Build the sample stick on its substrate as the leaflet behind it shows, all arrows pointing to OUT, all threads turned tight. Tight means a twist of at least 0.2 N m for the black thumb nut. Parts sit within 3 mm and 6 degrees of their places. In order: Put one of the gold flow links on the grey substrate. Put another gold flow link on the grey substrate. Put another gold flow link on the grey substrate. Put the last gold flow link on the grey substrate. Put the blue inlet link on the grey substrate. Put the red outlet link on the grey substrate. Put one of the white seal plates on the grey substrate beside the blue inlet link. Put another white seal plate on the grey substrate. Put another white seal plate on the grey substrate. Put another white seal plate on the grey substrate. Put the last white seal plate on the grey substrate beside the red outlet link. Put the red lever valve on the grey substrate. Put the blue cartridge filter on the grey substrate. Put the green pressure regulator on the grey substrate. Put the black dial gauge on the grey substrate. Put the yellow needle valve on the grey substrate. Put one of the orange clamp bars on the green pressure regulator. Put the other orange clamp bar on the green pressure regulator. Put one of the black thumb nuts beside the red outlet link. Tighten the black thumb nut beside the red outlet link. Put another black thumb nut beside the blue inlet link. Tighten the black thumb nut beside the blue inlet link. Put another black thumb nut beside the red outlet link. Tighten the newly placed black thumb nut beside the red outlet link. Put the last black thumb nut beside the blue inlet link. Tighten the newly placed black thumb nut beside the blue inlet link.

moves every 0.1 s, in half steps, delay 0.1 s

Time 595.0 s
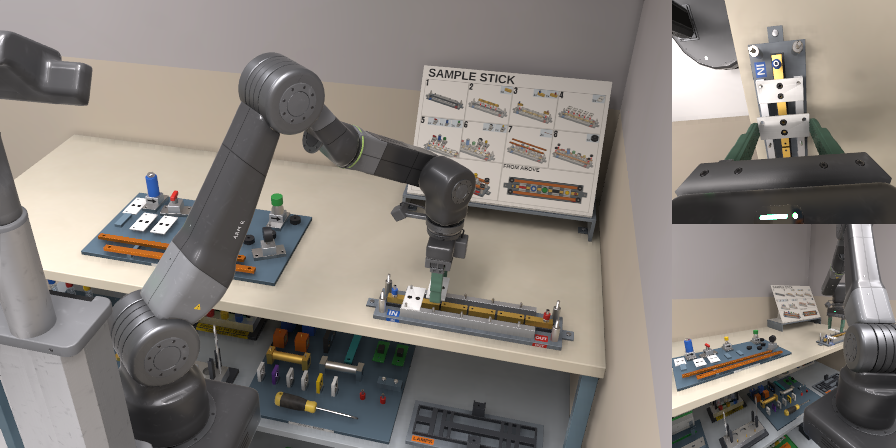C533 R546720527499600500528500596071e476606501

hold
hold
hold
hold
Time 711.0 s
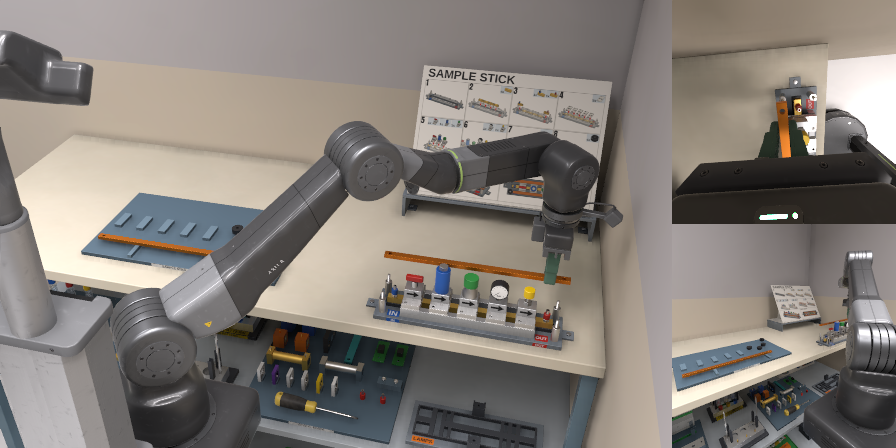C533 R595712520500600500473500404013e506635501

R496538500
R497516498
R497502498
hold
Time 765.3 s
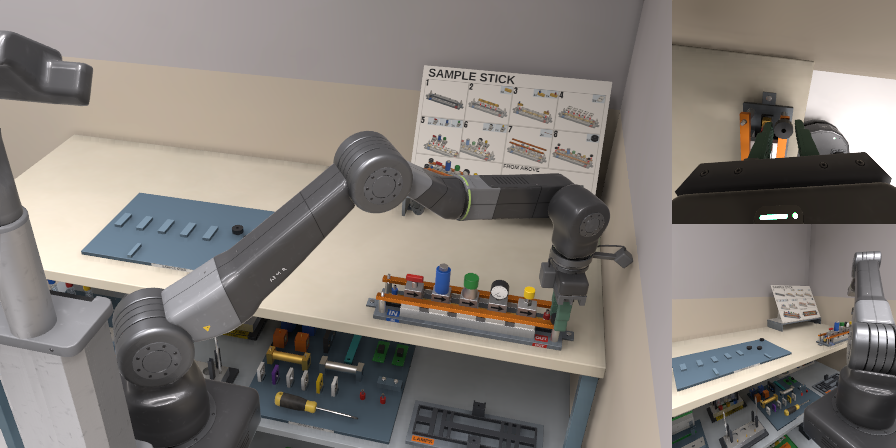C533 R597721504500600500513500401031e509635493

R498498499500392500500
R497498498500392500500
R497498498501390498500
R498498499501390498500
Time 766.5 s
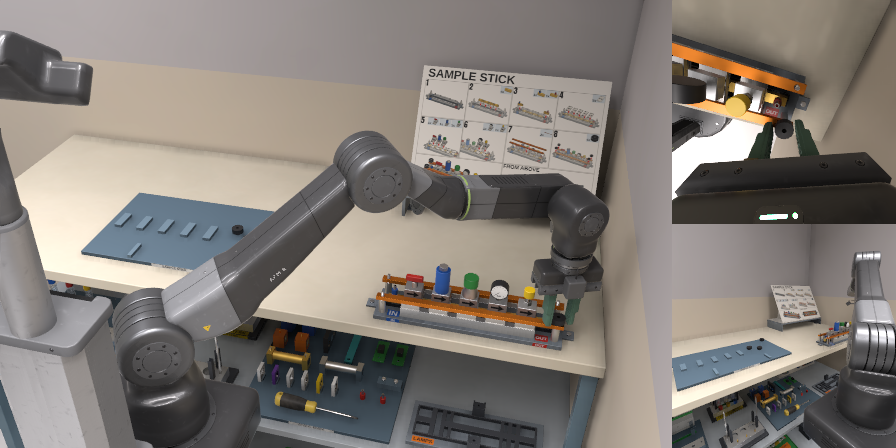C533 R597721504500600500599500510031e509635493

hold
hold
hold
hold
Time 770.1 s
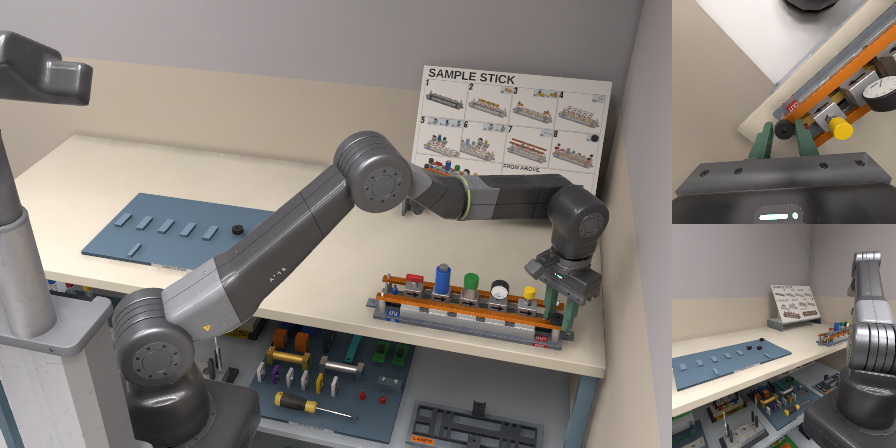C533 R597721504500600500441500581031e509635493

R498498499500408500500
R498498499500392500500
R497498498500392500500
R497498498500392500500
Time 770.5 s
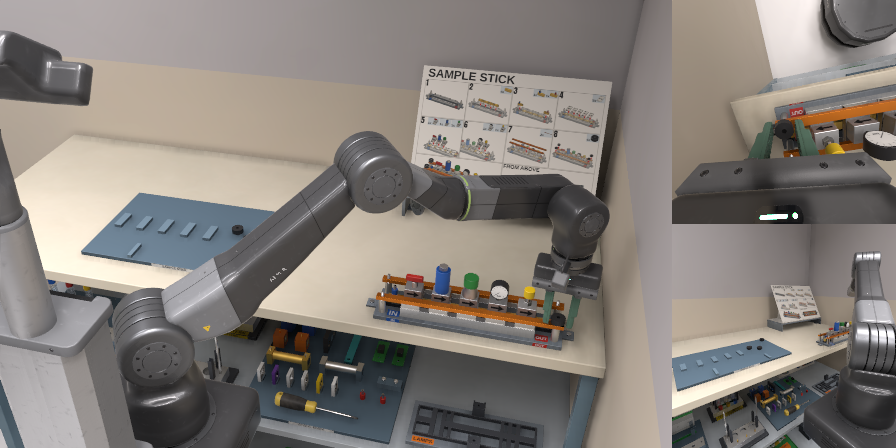C533 R597722504500600500402500518031e509635493

R498496499500390500500
R498496499500390500500
R498498499500390500500
R497498498500392500500
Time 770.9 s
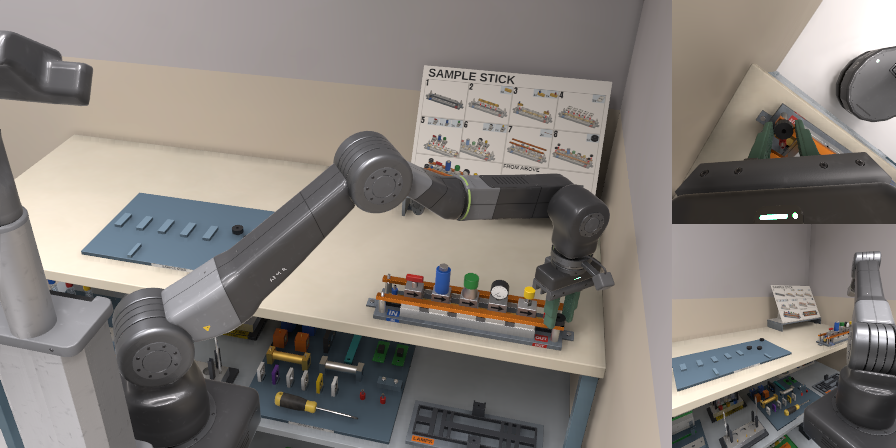C533 R597721504500600500421500439031e509635493

R496498500500392500500
R497498501500390500500
R498498499500390500500
R498498499500392500500
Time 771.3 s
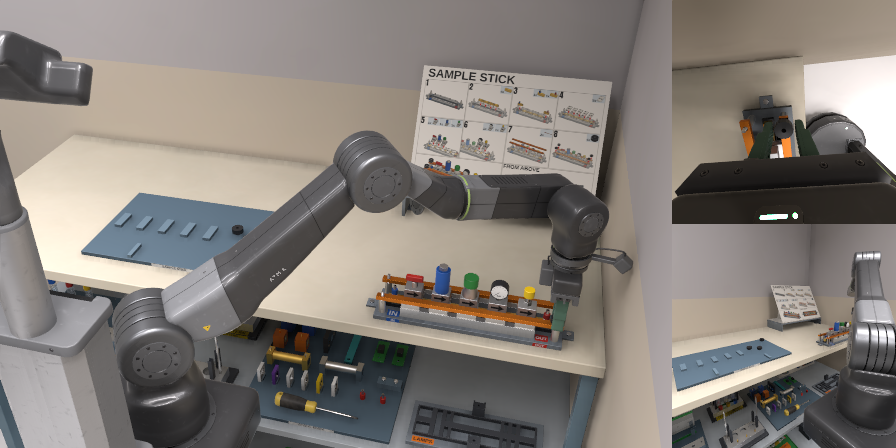C533 R597721504500600500492500400031e509635493

R498498499500392500500
R497498498500390500500
R497498498500390500500
R498498499500392500500
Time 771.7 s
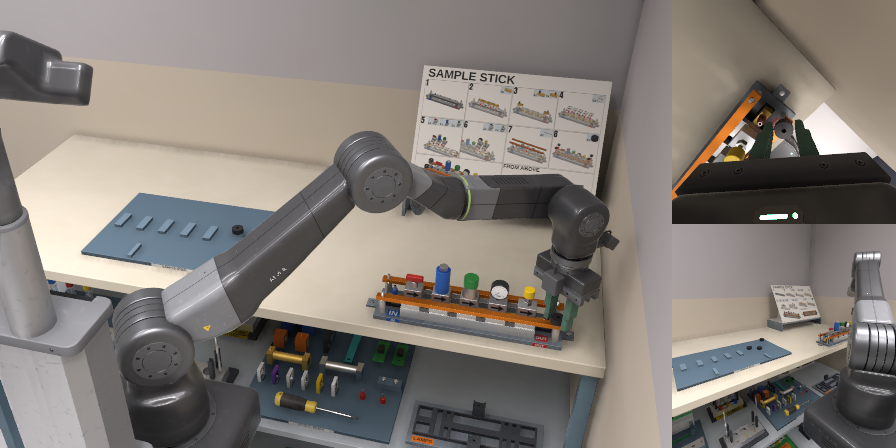C533 R597721504500600500569500427031e509635493

R498498499500392500500
R498498499500390500500
R497498498500398500500
R497498498500436500500
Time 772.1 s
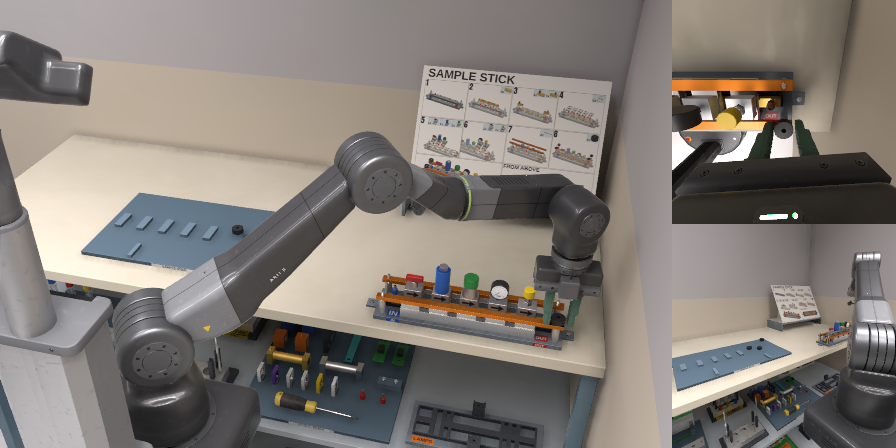C533 R597722504500600500600500500031e509635493

R498498499501476498500
hold
hold
R498498499500502500482
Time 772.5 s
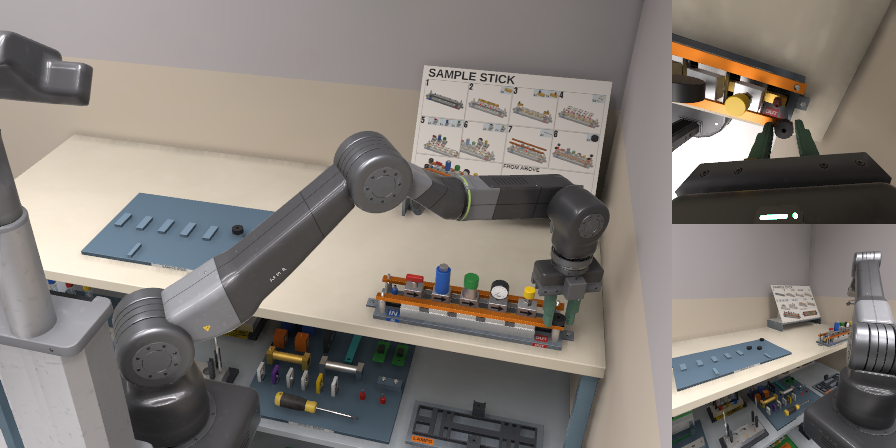C533 R597722504500600500599500510031e509635493

hold
R496498500500500500500
hold
hold
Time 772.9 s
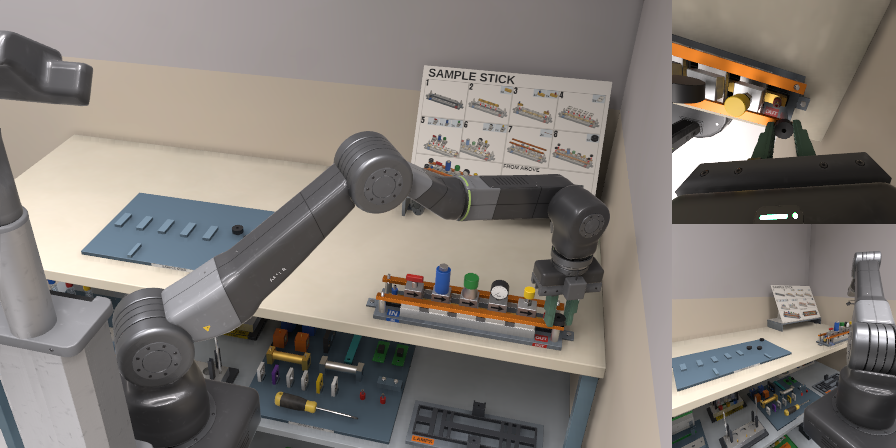C533 R597722504500600500600500510025e509635493

hold
R498496499500546500500
R498496499500592500500
R498498499500608500500
R498498499500610500500
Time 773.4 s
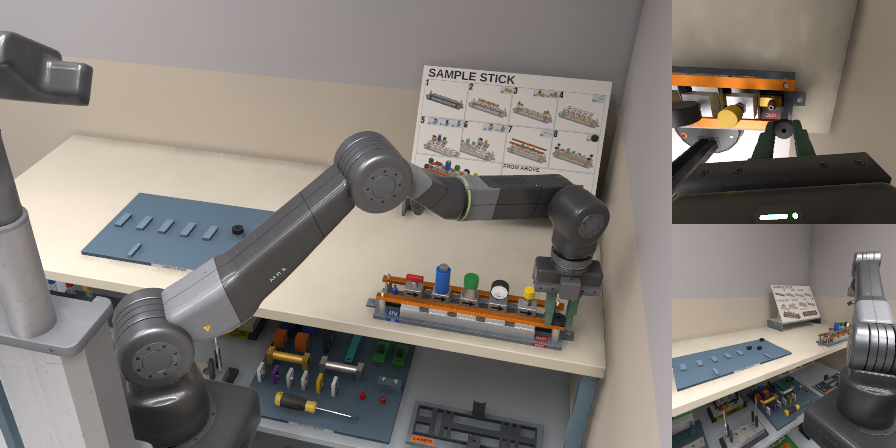C533 R597722504500600500594500466025e509635493

R498496499500610500500
R498496499500608500500
R498496499500608500500
R498496499500610500500
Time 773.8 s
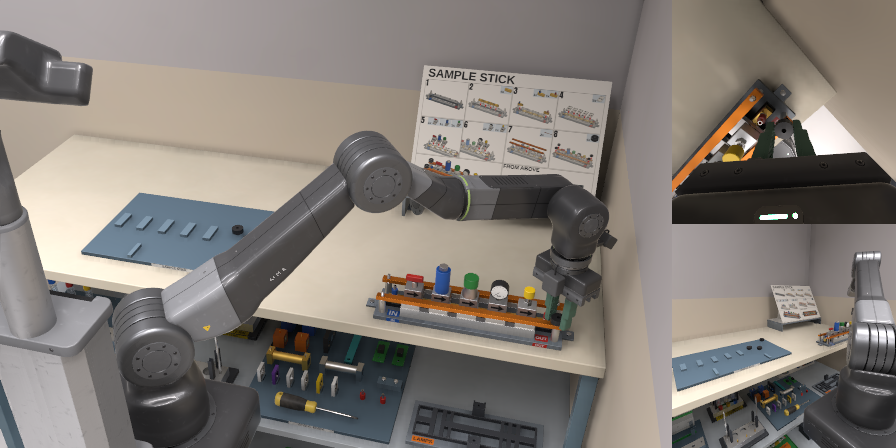C533 R597722504500600500547500412025e509635493

R498496499500610500500
R498496499500610500500
R498496499500610500500
R499496497500610500500
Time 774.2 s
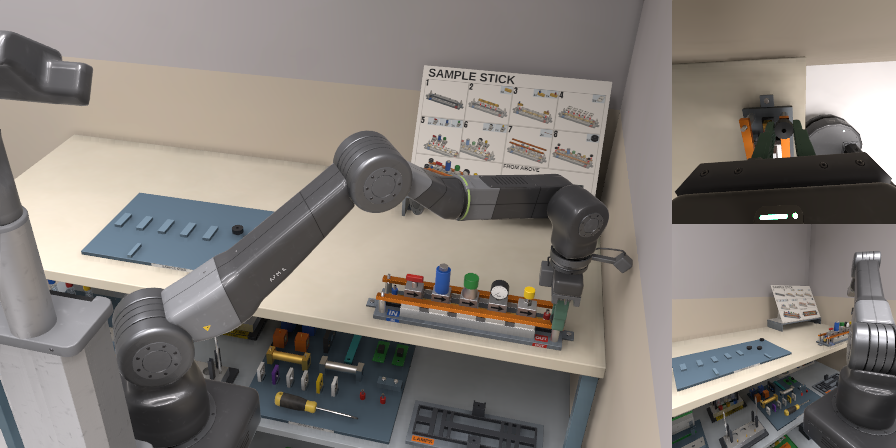C533 R597722504500600500457500410025e509635493

R497498498500610500500
R497498498500610500500
R497498498500602500500
R497498498500586500500
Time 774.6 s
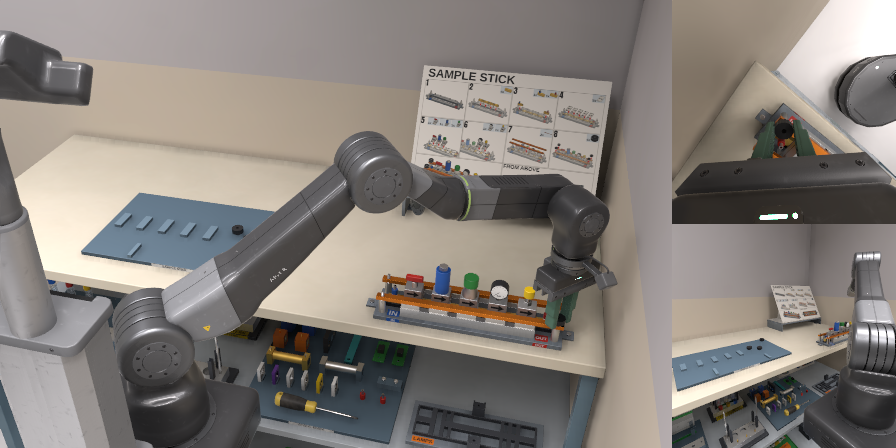C533 R597722504500600500405500469025e509635493

R497498498500552500500
hold
hold
hold
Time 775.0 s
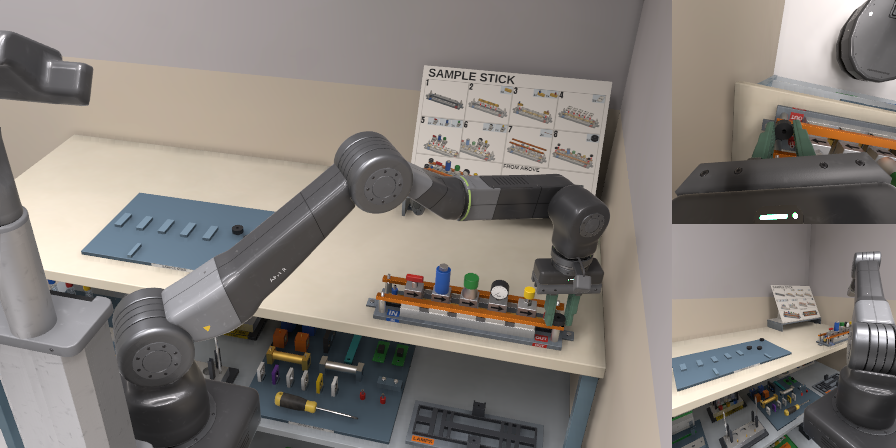C533 R597722504500600500400500499025e509635493

R498498499500504500510
R498498499500504500507
hold
hold
hold
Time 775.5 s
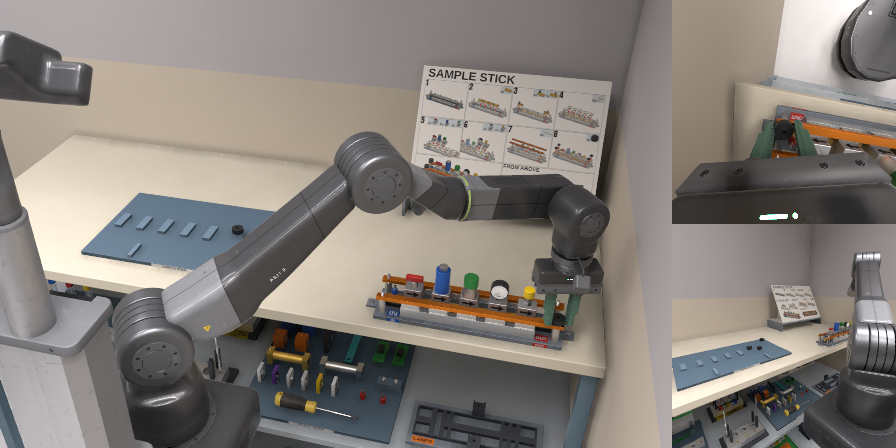C533 R597722504500600500400500501032e509636493

hold
hold
hold
R496480500
R496460500
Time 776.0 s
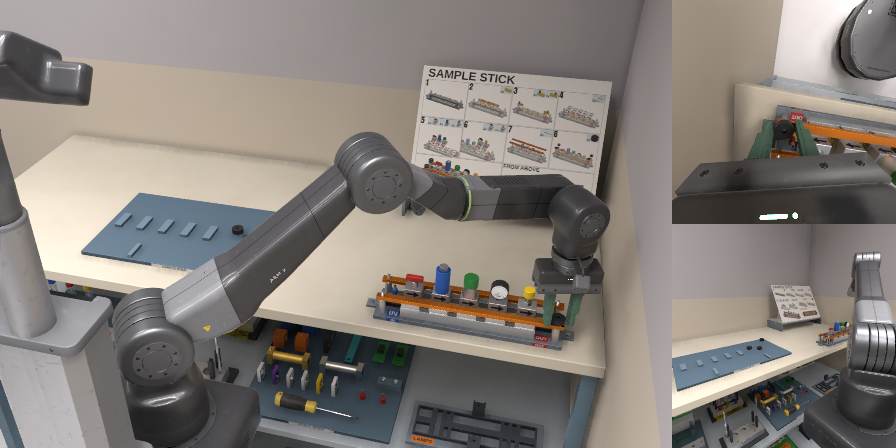C533 R597720504500600500400500501032e509635493

R495436501501498498500
R490424505500494500505
R469428524500480500500
R445446542500466500500
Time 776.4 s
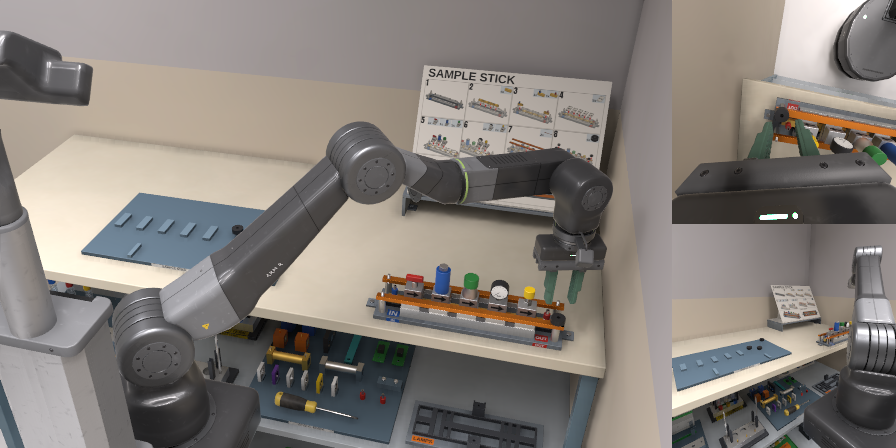C533 R594706506500600500400500494032e504628493

R422464560500452500500
R407480573500440500500
R401494580500436500500
R399504579500436500500
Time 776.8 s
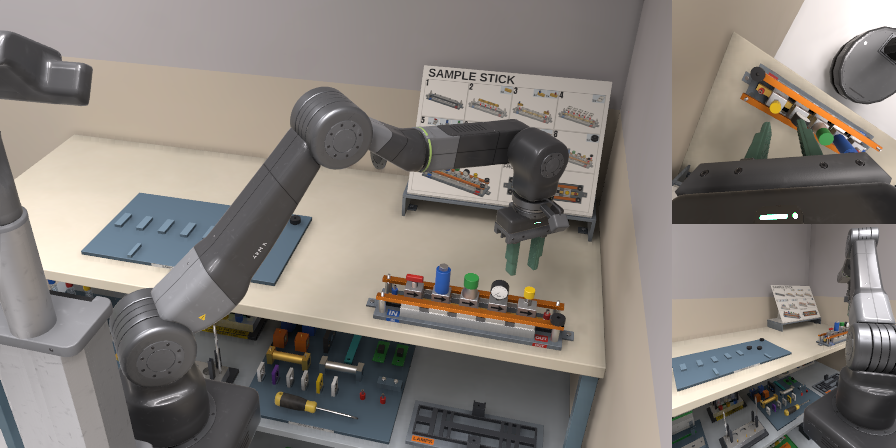C533 R575701522500600500412500453037e489615499

R400512578500436500500
R400514578502436501500
R400514578501436503500
R402514579499438502500
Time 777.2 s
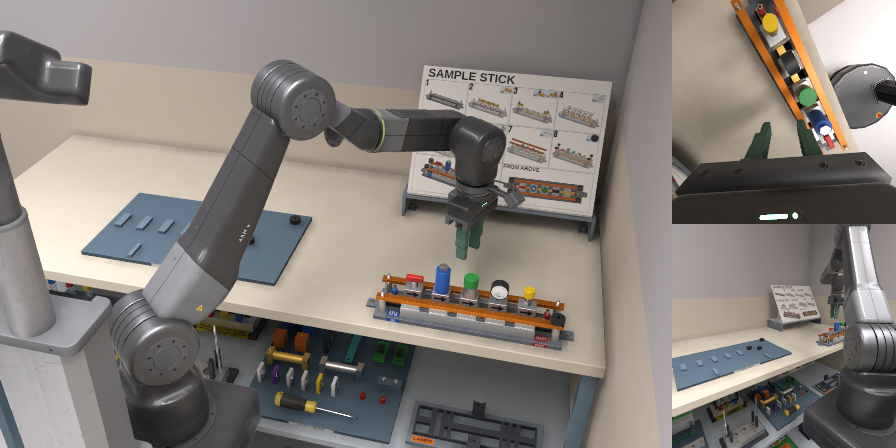C533 R556704538500600500440500420037e479609503

R401516580500438500500
R400516578502436501500
R400514578502436501500
R402514579500438500500
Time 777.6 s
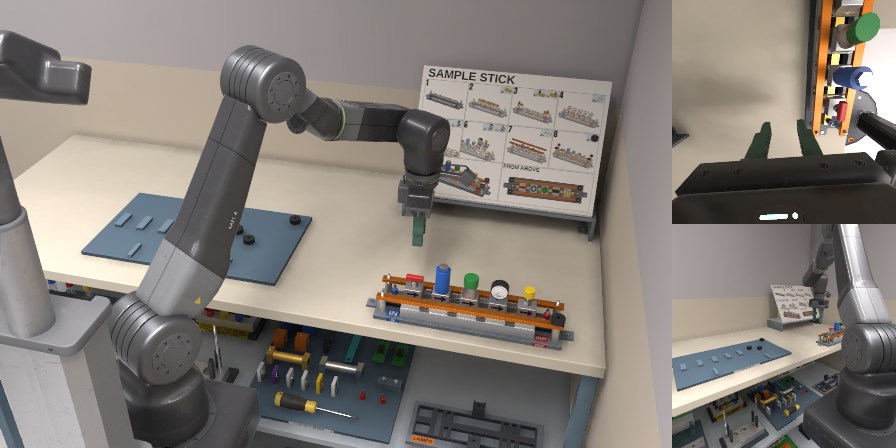C533 R532708558500600500491500400037e465605511

R402516579500438500500
R400516578502436501500
R400516578502436501500
R402516579500436500500
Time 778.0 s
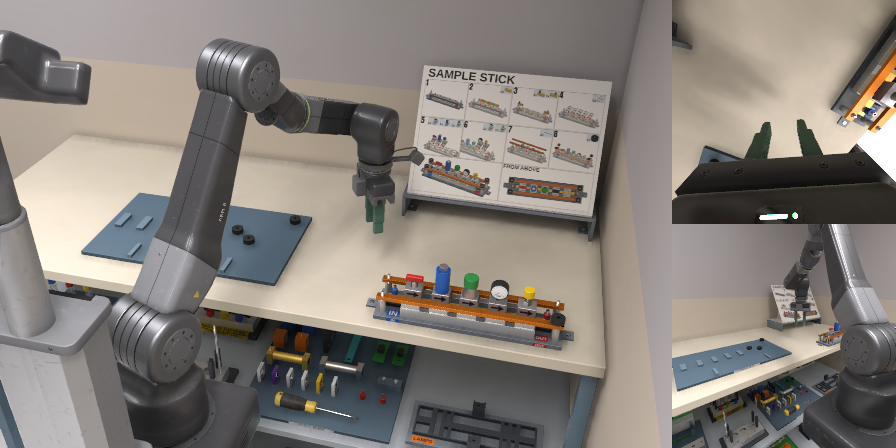C533 R510712576500600500539500408037e455605519

R402516579500438500500
R402518579502438501500
R403520577502436501500
R404524575500438500500
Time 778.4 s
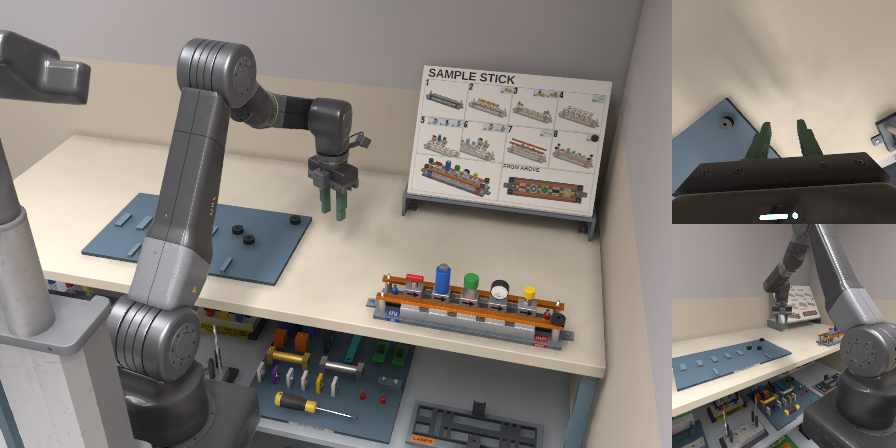C533 R491716592500600500574500433037e448607526

R412526569500444500500
R425530560502452501500
R449530539502468501500
R472526520500482500500
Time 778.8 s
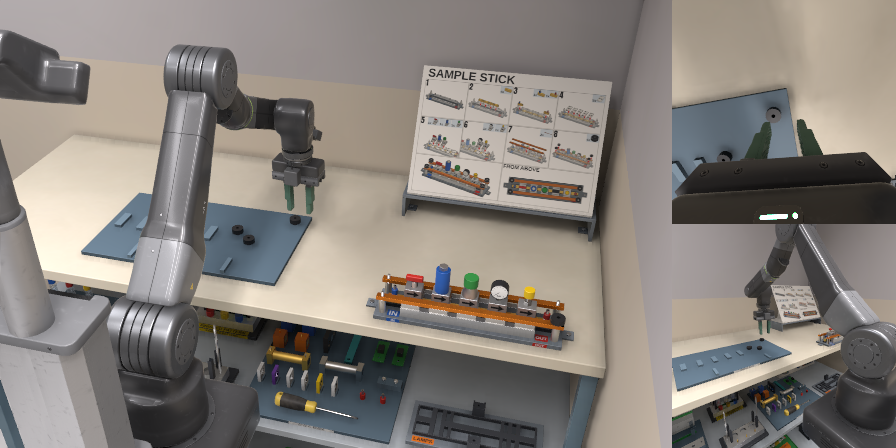C533 R473723606500600500594500467037e440613535

R489514507502492501500
R497504501502498501500
R501498498
hold
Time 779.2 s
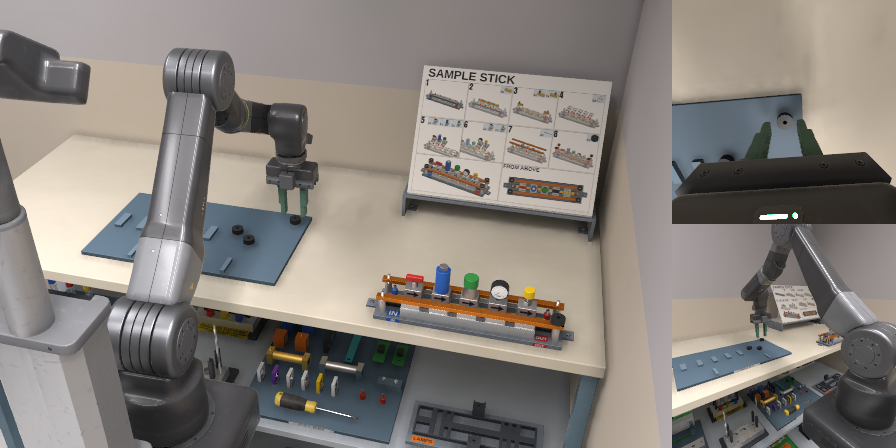C533 R471725608500600500596500473037e438615538

hold
hold
R501498498
R502498497
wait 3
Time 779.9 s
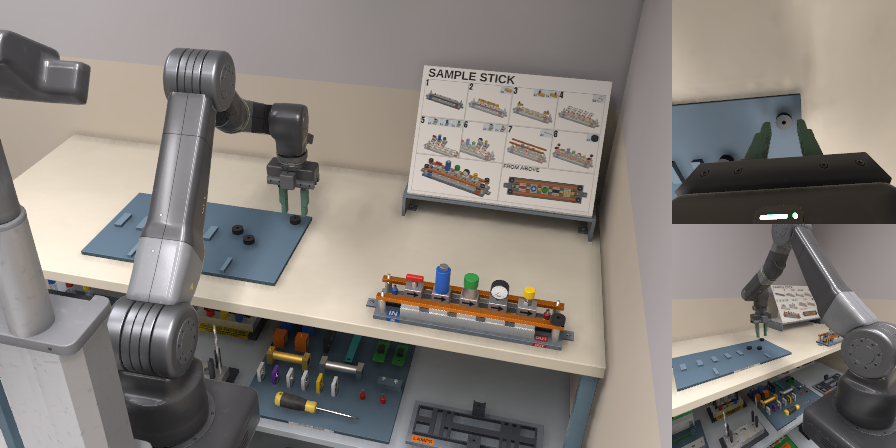C533 R471725608500600500596500473037e439615538

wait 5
R500510500
R500520500
R499522497
R499518497
R499514497
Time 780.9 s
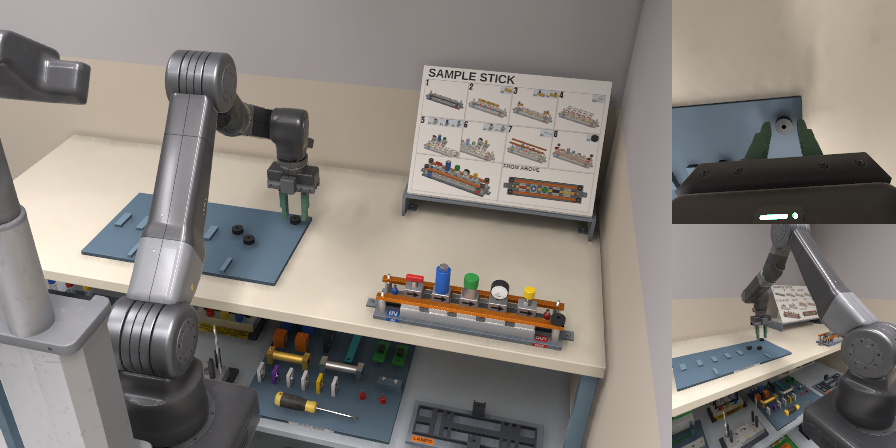C533 R471729608500600500596500473037e439616540

R499510497
R499504497
hold
R500500500500500500476
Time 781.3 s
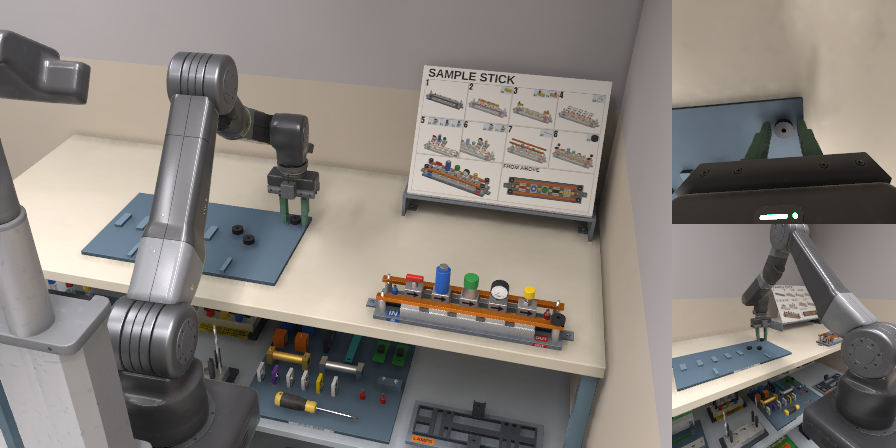C533 R471731608500600500596500473037e439618541

hold
R499498497
hold
hold
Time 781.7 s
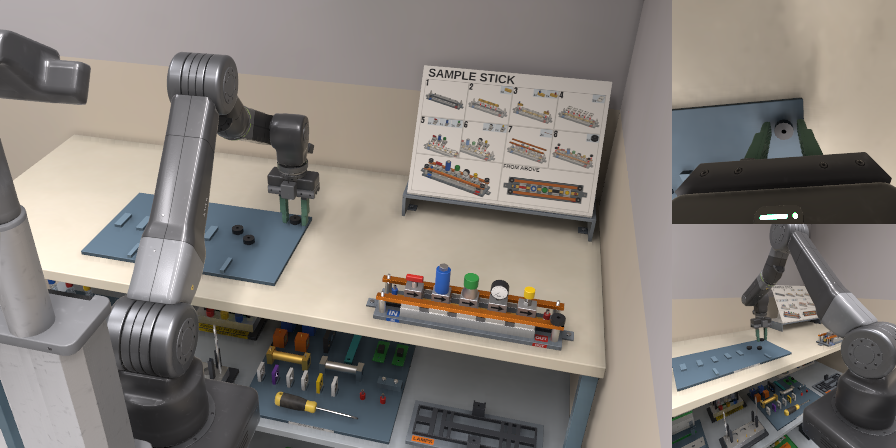C533 R471732608500600500596500473035e439618541

hold
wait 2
R501480498
R504458493500494500500
R518442474500476500500
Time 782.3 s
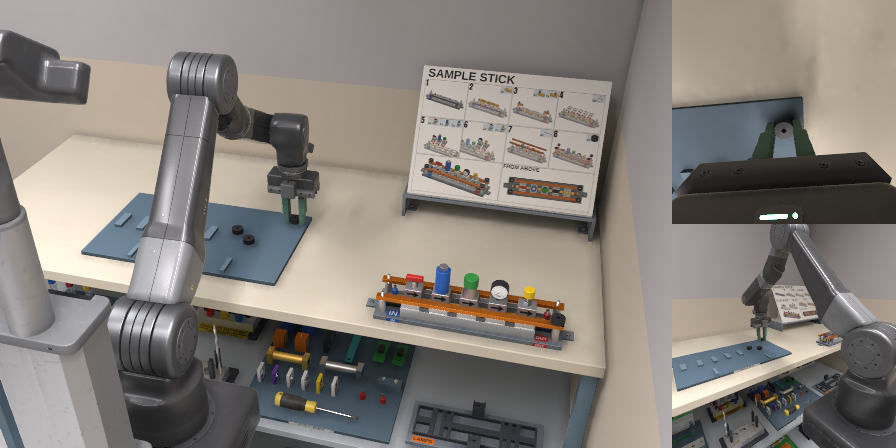C533 R472729608500600500596500473024e439616539

R533438452500456500500
R549448434500436500500
R559462421500420500500
R564476412500414500500
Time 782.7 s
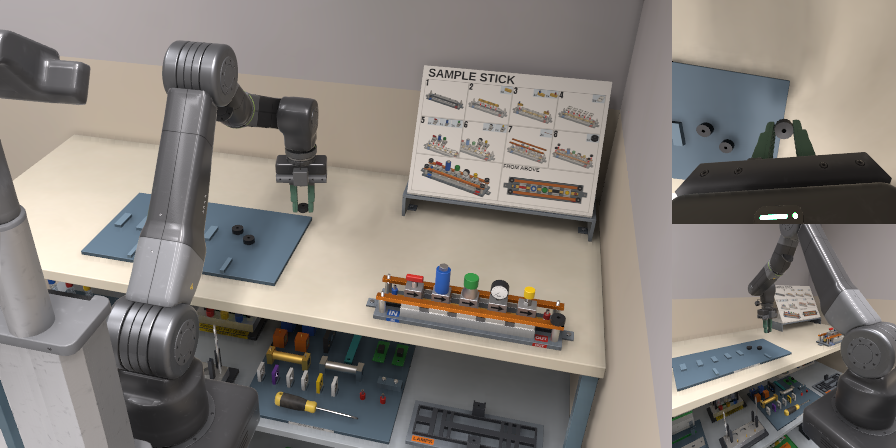C533 R480717597500600500599500512024e442607527

R565484411498412499500
R565492411498412499500
R565496411498412499500
R565498411501410498500
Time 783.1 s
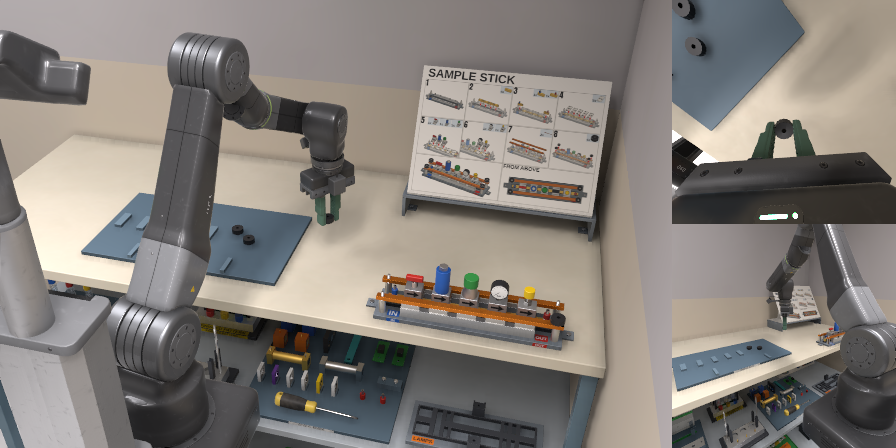C533 R493714580500600500576500565024e447603519

R565498411501410498500
R565500411498410499500
R566500414498412499500
R563502414500414500500
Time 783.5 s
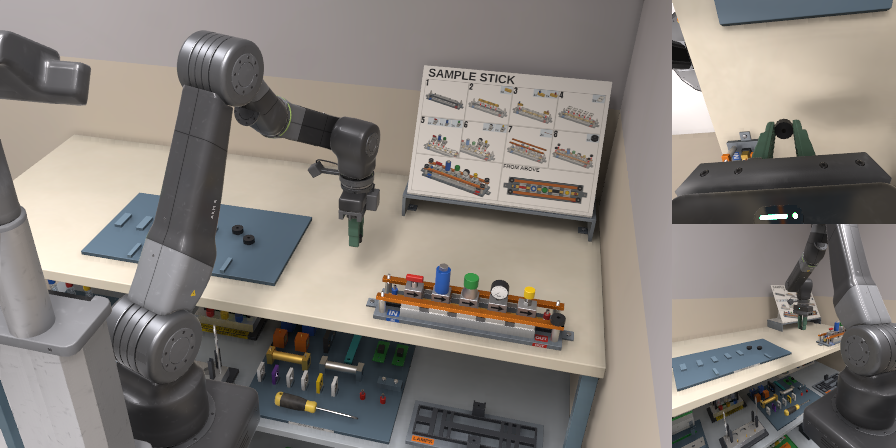C533 R509714558500600500509500600024e455600508

R558504418500418500500
R544508438501438498500
R526510460499460497500
R511506481498478499500
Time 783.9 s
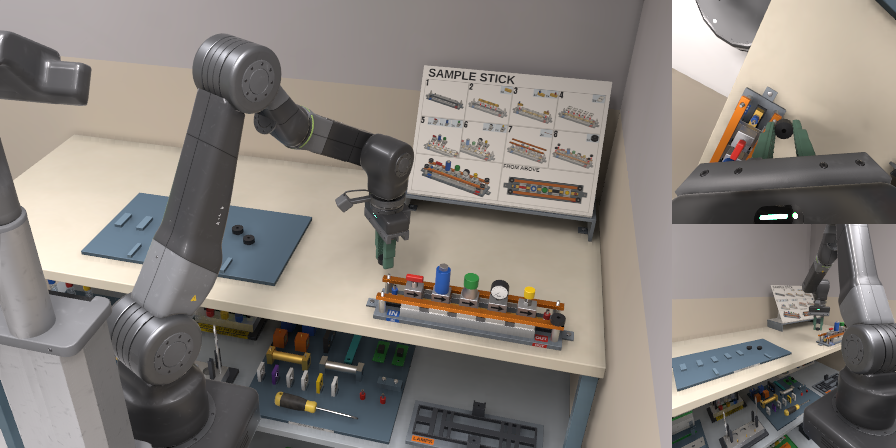C533 R521716542500600501458499591024e460599503

R501500494
hold
hold
hold
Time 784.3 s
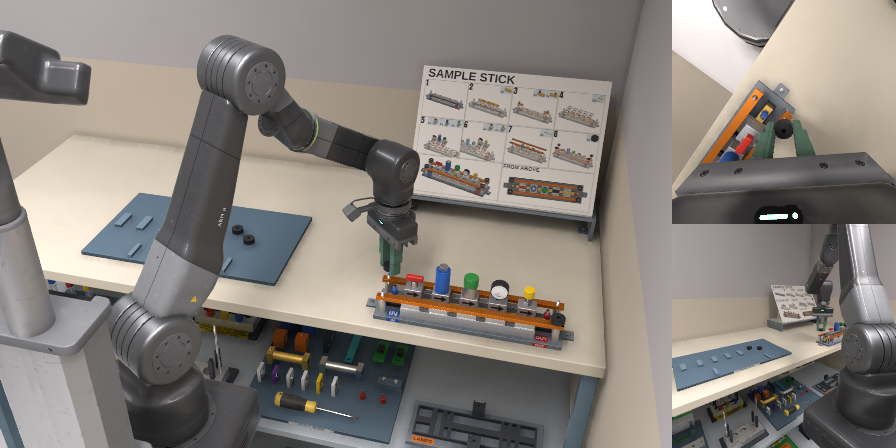C533 R522717541500600500452500588024e460600503

hold
hold
R496498500
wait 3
R498506499
R498514499
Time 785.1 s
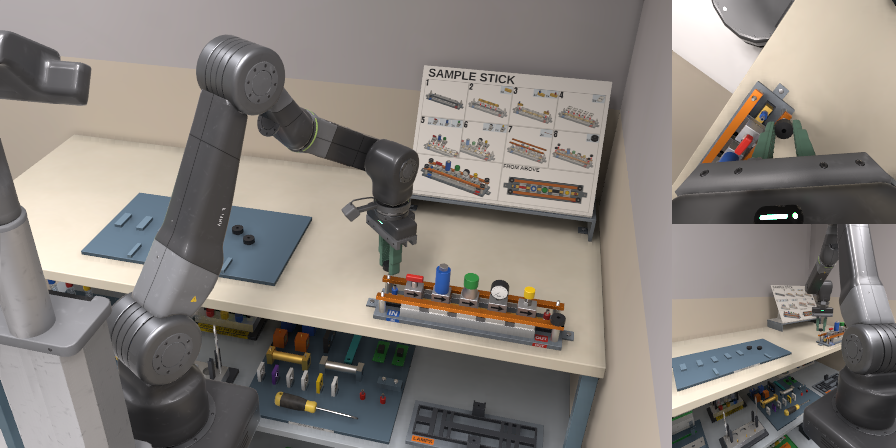C533 R522717541500600500452500588024e461600504

R498516499
R498514499
R498508499
R498504499
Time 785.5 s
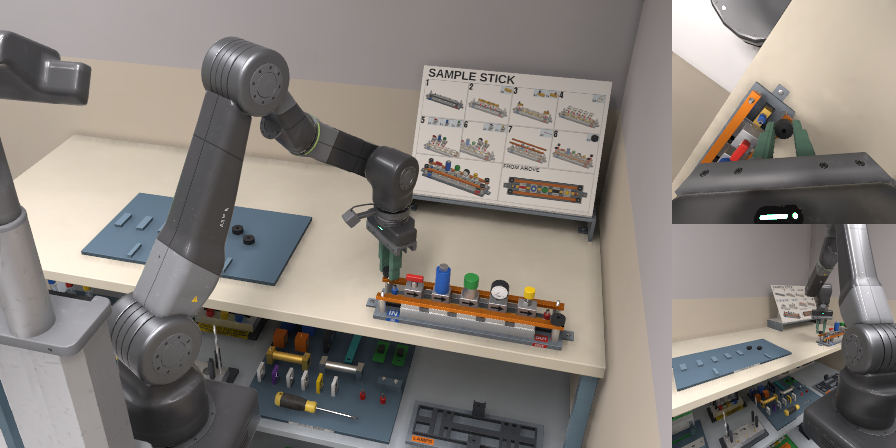C533 R522721541500600500452500588024e462601505

hold
R498502499
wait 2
R498502499501546498500
R498502499501594498500
R498502499500608500500
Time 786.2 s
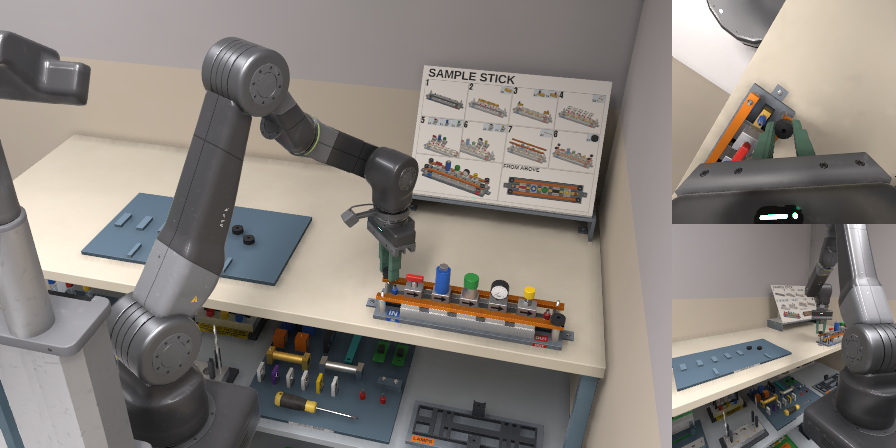C533 R522721541500600500465500594024e462601505

R498502499500610500500
R498502499500610500500
R497502501500610500500
R497502501500612500500
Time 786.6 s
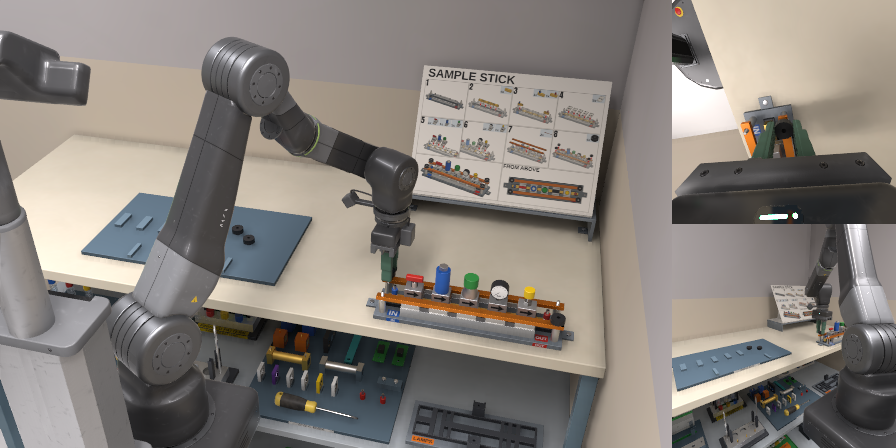C533 R522721541500600500554500584024e462601505

R497502501500612500500
R498502499500610500500
R498502499500610500500
R498502499500610500500
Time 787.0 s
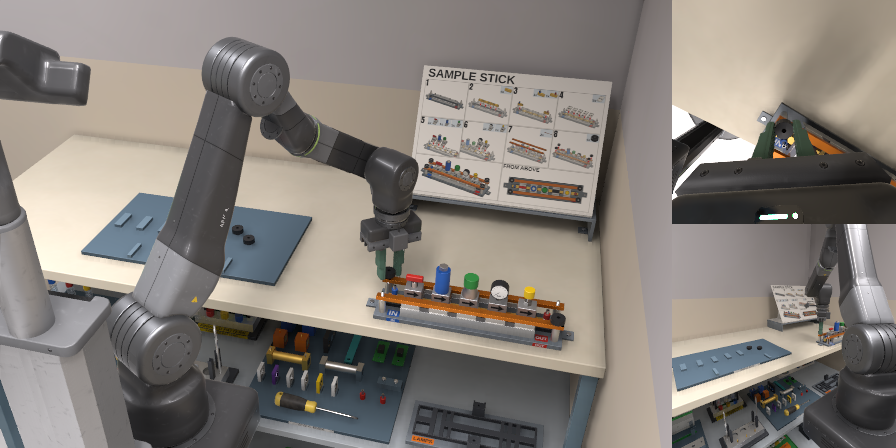C533 R522721541500600500599500516024e462601505

R497502501500610500500
R497502501500612500500
R498502499500612500500
R498502499500610500500
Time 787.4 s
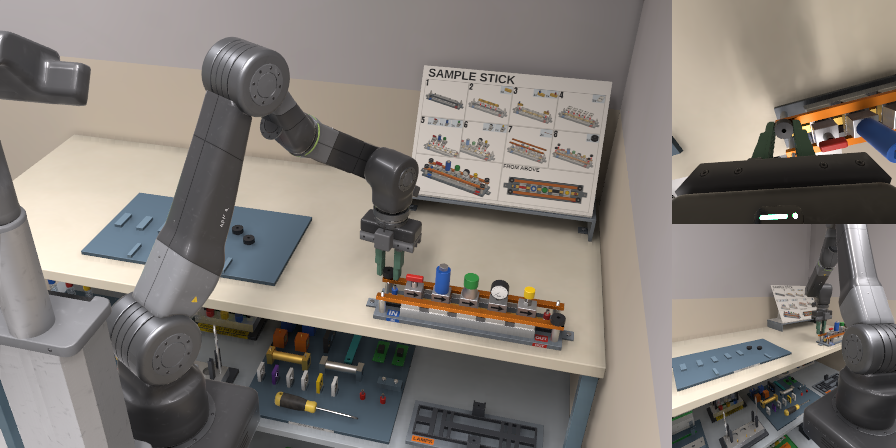C533 R522721541500600500578500437024e462601505

R498502499500610500500
R498502499500610500500
R498502499500610500500
R498502499500612500500
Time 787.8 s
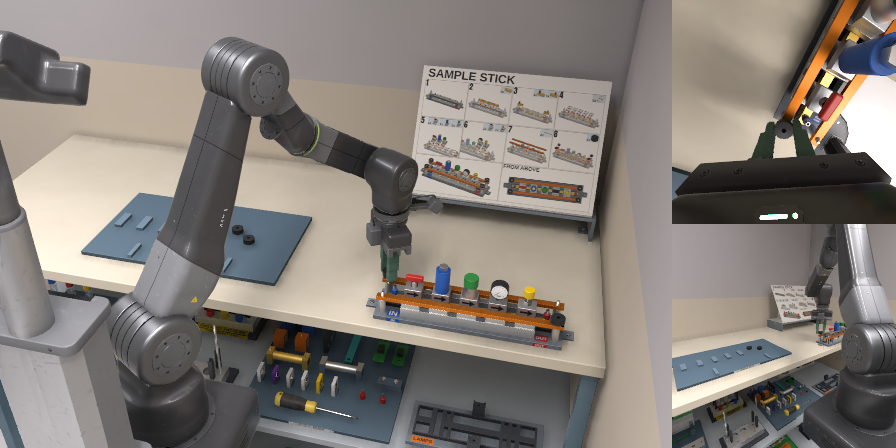C533 R522721541500600501506501400024e462601505

R498502499499612502500
R498502499499610502500
R498502499500610500500
R498502499500610500500
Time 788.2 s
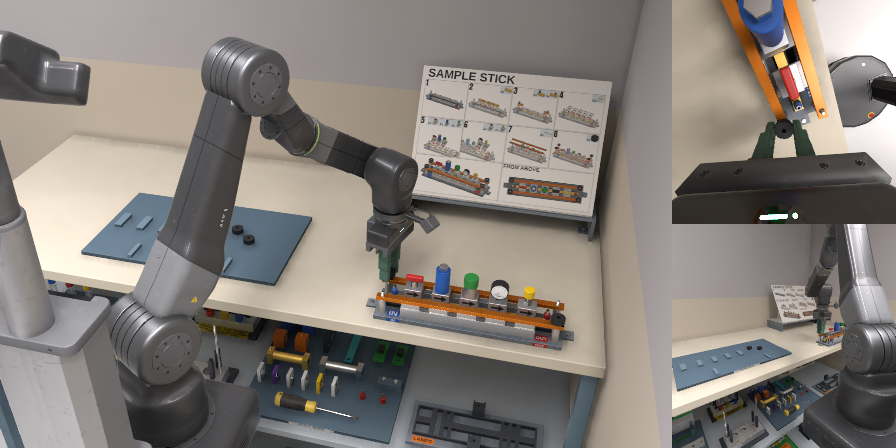C533 R522721541500600500438500422024e462601505

R498502499500610500500
R498502499500612500500
R498502499500610500500
R498502499500600500500
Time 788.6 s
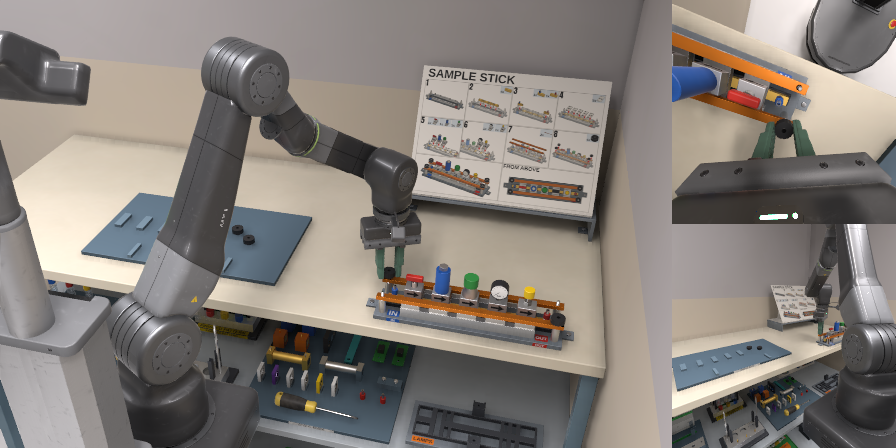C533 R522721541500600500400500505024e462601505

R498502499500584500500
R498502499500550500500
R498502499500518500500
hold
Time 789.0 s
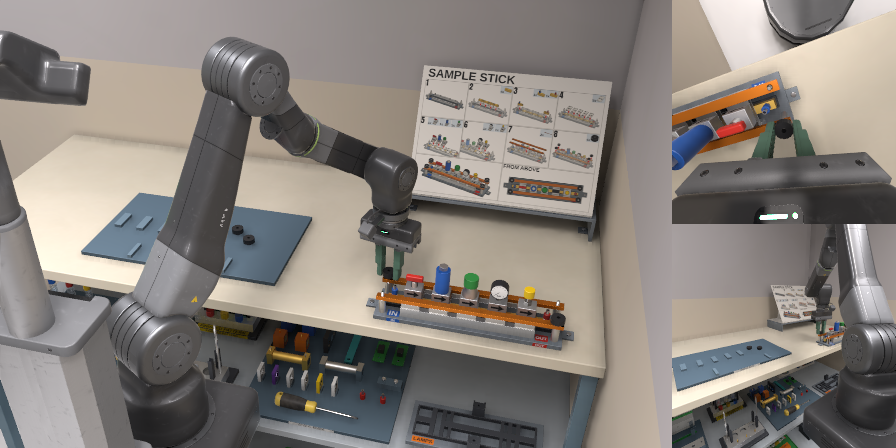C533 R522721541500600500414500552024e462601505

hold
R498502499500500500510
R498502499500500500507
hold
hold
